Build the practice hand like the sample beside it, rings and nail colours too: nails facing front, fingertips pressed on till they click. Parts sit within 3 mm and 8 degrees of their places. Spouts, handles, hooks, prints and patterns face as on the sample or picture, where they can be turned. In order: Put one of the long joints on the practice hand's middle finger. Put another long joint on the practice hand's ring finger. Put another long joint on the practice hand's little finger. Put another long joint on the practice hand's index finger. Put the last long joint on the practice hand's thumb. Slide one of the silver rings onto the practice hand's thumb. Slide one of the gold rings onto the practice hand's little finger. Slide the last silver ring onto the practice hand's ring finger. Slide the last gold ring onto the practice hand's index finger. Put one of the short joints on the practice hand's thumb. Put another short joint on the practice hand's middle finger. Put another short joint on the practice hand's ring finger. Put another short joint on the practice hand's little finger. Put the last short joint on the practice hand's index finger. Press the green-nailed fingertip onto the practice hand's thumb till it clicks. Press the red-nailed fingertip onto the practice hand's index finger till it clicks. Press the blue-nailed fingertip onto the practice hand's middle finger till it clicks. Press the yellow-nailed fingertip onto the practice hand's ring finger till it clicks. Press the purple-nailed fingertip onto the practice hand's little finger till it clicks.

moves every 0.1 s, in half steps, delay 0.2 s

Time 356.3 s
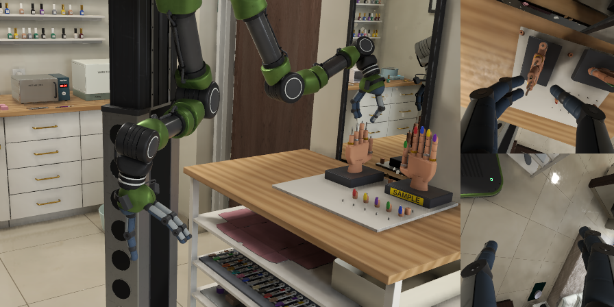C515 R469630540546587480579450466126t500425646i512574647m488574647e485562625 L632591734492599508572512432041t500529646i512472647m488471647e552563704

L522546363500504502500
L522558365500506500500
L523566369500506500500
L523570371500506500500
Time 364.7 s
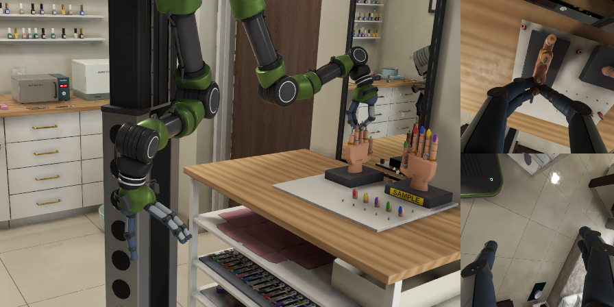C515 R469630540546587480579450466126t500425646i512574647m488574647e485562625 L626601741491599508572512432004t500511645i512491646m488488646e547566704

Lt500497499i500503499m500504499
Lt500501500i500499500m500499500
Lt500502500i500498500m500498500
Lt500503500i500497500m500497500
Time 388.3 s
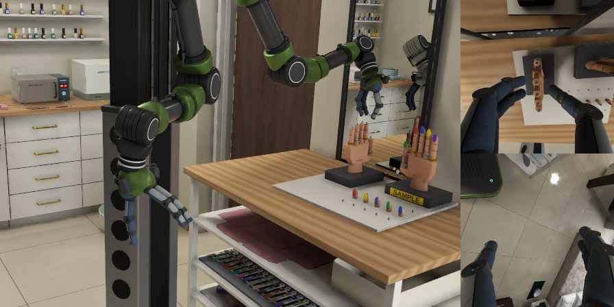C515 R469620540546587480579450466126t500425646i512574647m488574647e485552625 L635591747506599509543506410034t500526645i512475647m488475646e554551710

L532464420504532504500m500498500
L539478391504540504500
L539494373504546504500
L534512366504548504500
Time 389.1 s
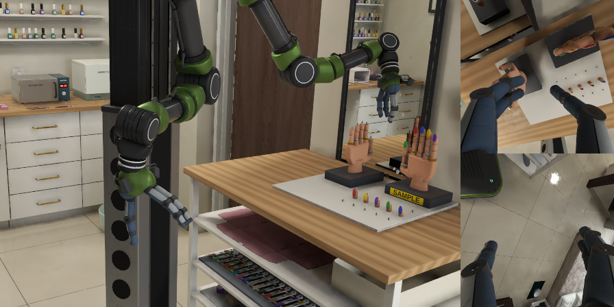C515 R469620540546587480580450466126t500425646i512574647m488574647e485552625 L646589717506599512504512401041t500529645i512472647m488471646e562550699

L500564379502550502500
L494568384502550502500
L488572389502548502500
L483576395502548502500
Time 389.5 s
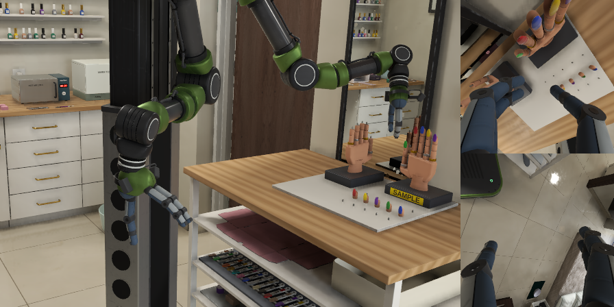C515 R469620540546587480579450466126t500425646i512574647m488574647e485552625 L647599698508599511477513404041t500529645i512472647m488471646e562551692

L478580400504548502500
L472584406504550502500
L469584413504550500500
L468586421504548500500
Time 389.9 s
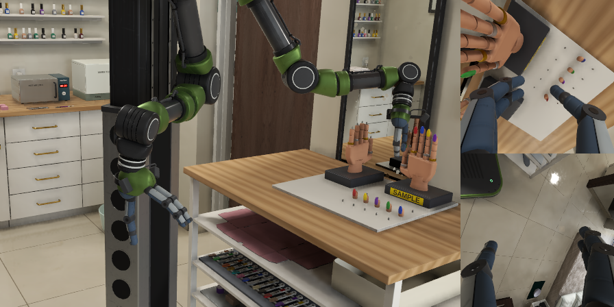C515 R469620540546587480579450466126t500425646i512574647m488574647e485552625 L644611682510599511453515413041t500529645i512472647m488471646e561552685

L467584429504548500500
L468584439506548499500
L468582447506548497500
L472576459506548495500
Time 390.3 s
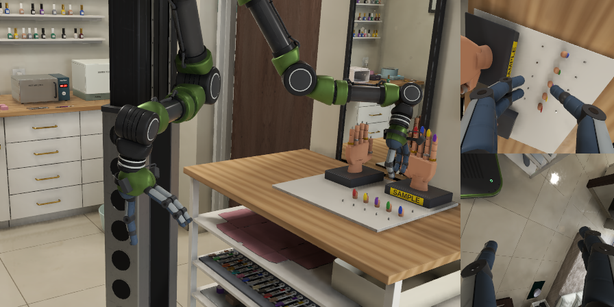C515 R469620540546587480579450466126t500425646i512574647m488574647e485552625 L640625670513599511432517429041t500529645i512472647m488471646e560553680

L475568468506544495500
L482552482504536498500
L489536491504526498500
L494518497502516498500
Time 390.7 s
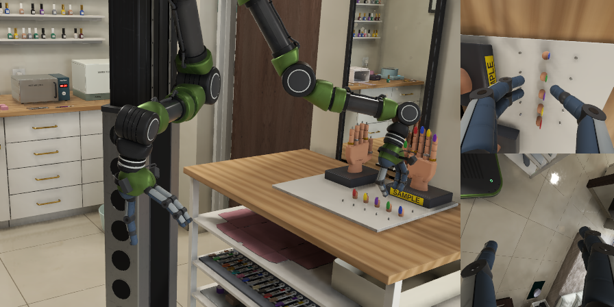C515 R469620540546587480579450466126t500425646i512574647m488574647e485552625 L636636664517598510417520448041t500529645i512472647m488471646e559553677

L498508498
hold
hold
hold
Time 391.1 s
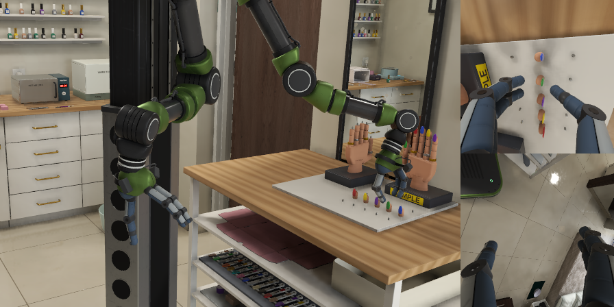C515 R469620540546587480579450466126t500425646i512574647m488574647e485552625 L636639664519598510414521454041t500529645i512472647m488471646e560552676

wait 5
L498516500t500496500i500505500m500504500
L498532500
L498542500t500496500i500505500m500504500
L498540500t500496500i500505500m500504500
L496532500t500496500i500505500m500504500
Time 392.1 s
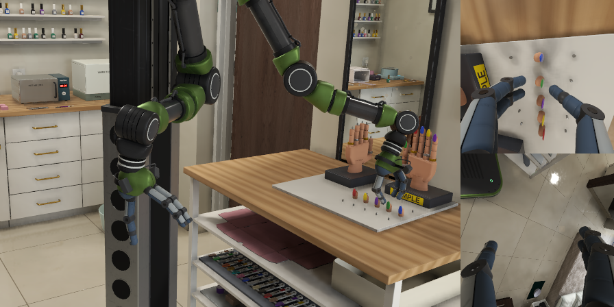C515 R469620540546587480579450466126t500425646i512574647m488574647e485552625 L636642664519598510414521454034t500526645i512476647m488475646e562551676

L496520500t500496500i500505500m500504500
L496510500t500496501i500505500m500504501
Lt500496501i500505500m500504501
Lt500496500i500505500m500505500
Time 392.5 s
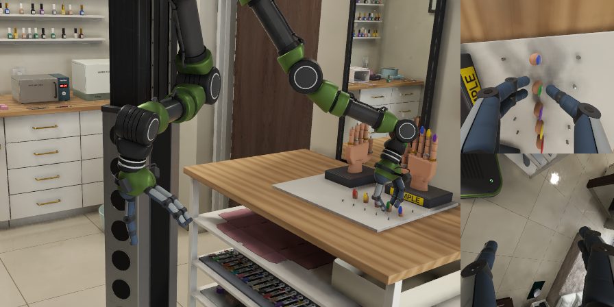C515 R469620540546587480579450466126t500425646i512574647m488574647e486552625 L636647664519598510414521454025t500522645i512481647m488479646e564550676

Lt500494500i500505500m500506500
Lt500494500i500505500m500506500
Lt500495500i500505500m500506500
Lt500499500i500501500m500506500
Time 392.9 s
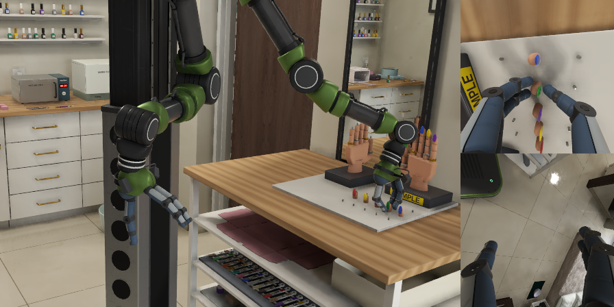C515 R469620540546587480579450466126t500425646i512574647m488574647e485552625 L636648664519598510414521454012t500515646i512487647m488485647e565549676

Lm500506499
L498490500t500496499i500504499m500503499
L498482500500502500500t500490496i500508497m500505497
L498476500502506498500t500487495i500509497m500507497
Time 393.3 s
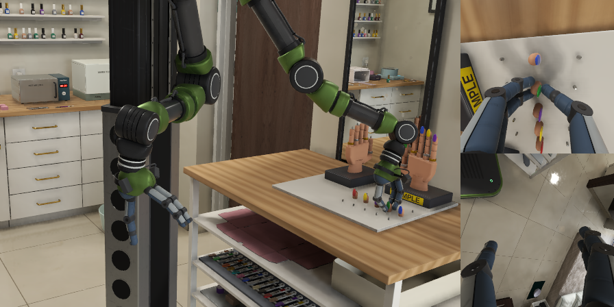C515 R469620540546587480579450466126t500425646i512574647m488574647e485552625 L636647664519598510414521454010t500515646i512488647m488489647e564550676

L498476500503512494500m500507497
L500472504505522487500i500509497
L503468510506532483500t500490496
L508460521506540481500
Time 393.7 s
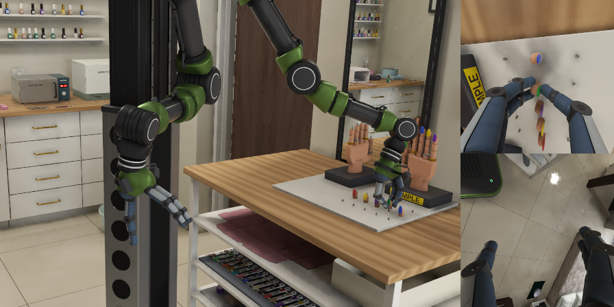C515 R469620540546587480579450466126t500425646i512574647m488574647e485552625 L636644664521597510412523458007t500513645i512489647m488489647e561552676

L513452529506544479500
L518442540504544481500
L521436548504546481500
L524428558502546484500t500489496i500510496m500508497
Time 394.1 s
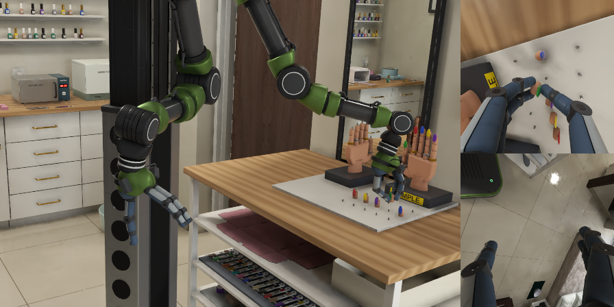C515 R469620540546587480579450466126t500425646i512574647m488574647e485552625 L638638667532594507408533477007t500513645i512489647m488489647e553556677

L527424566503548486500
L528418574501548490500t500489495
L529416581499550492500t500488495
L527414590499550494500m500509497
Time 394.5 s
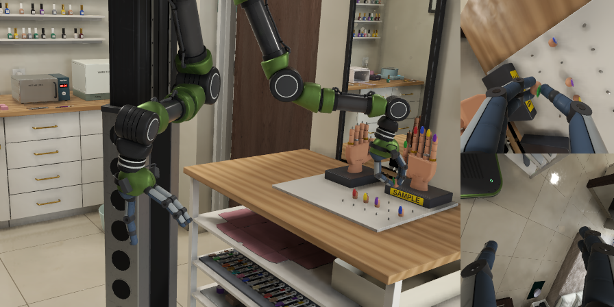C515 R469620540546587480579450466126t500425646i512574647m488574647e485552625 L642627676541591499409541501007t500513646i512489647m488489647e550558681

L524414596499550494500i500511495m500509496
L521414604500550498500m500510496
L517416609500550500500t500488495
L516418615502550502500
